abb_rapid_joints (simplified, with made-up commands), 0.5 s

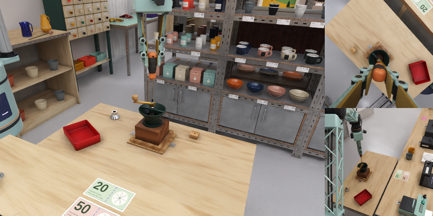R joints -19 34 97 0 50 69, 771 261 1162, 0 0 -100, -76 -64 0, 31. Torso joints 226. Base. Camera 1169 -457 1417, -38 78 -49, 89 45 2
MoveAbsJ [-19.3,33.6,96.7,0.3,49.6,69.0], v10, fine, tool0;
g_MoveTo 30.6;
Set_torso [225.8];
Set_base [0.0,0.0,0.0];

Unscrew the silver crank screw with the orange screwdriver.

MoveAbsJ [-19.2,33.7,96.8,0.2,49.6,22.4], v10, fine, tool0;
g_MoveTo 21.9;
Set_base [0.1,-0.2,0.0];
